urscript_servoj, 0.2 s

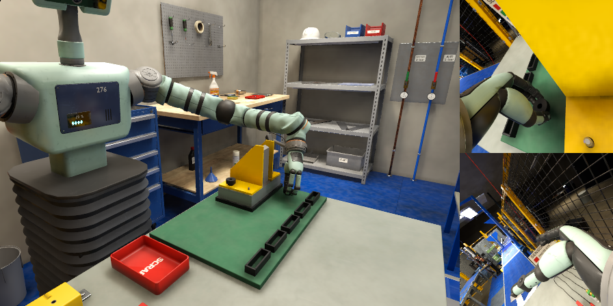R joints 30 114 30 143 -141 85 -36, 387 -234 523, 82 57 -8, 57 -82 -2, 81, tips 13 -10 103, 18 89 104, 3 90 105. L joints 57 50 -38 58 120 -80 -19, 599 280 41, -14 -11 -98, -63 77 0, 21, tips 12 -20 105, 18 -53 106, 3 -55 105. Torso joints 257. Base. Camera 880 -461 401, -53 80 -30, 83 55 0
servoj([0.5292, 1.9820, 0.5181, 2.4951, -2.4550, 1.4848, -0.6340]) # right
rq_move(0) # right
set_thumb([0.013, -0.010, 0.103]) # right
set_index([0.018, 0.089, 0.104]) # right
set_middle([0.003, 0.090, 0.105]) # right
servoj([0.9899, 0.8662, -0.6683, 1.0195, 2.0863, -1.3910, -0.3400]) # left
rq_move(188) # left
set_thumb([0.012, -0.020, 0.105]) # left
set_index([0.018, -0.053, 0.106]) # left
set_middle([0.003, -0.055, 0.105]) # left
set_torso([0.257])
set_base([0.000, 0.000, 0.0000])

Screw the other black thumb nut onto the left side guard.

servoj([0.5303, 1.9824, 0.5192, 2.4961, -2.4541, 1.4863, -0.6340]) # right
servoj([0.9920, 0.9390, -0.6604, 1.1111, 2.0961, -1.3979, -0.2368]) # left
rq_move(234) # left
set_thumb([0.014, -0.032, 0.102]) # left
set_index([0.017, -0.045, 0.103]) # left
set_middle([0.003, -0.052, 0.104]) # left
